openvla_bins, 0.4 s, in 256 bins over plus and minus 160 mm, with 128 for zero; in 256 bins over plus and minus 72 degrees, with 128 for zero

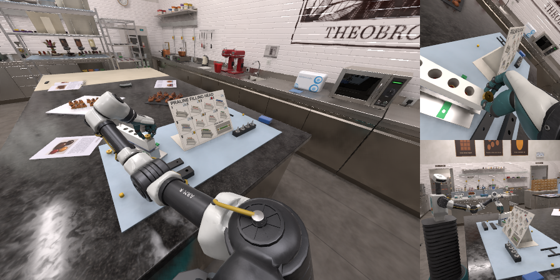R -306 -20 682, -4 80 59, 58 -47 67, 19, tips 20 31 124, 26 64 126, 6 66 126, -10 43 56, -22 42 51. Base. Head -58 34. Camera 563, 3 -81 -58

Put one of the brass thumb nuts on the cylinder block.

129 128 128 130 79 92 75 129 122 129 129 134 128 128 134 128 128 128 128 128 128 128 128 128 128 128 128
